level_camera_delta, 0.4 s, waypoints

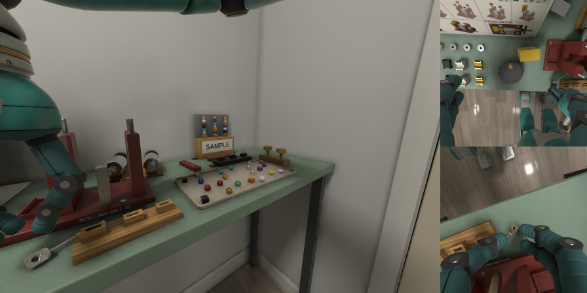R -207 106 136, 0 100 0, -94 0 -33, 15, tips 0 -17 146, 12 15 147, -12 15 147. L -421 -136 124, 0 100 0, 83 0 56, 126, tips 0 75 145, 12 -74 147, -12 -74 147. Base. Head -34 10. Camera 944, 0 18 98, 100 0 0

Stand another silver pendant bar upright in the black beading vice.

R500503500500500500501t500500500i500501500m500500500 B500500500
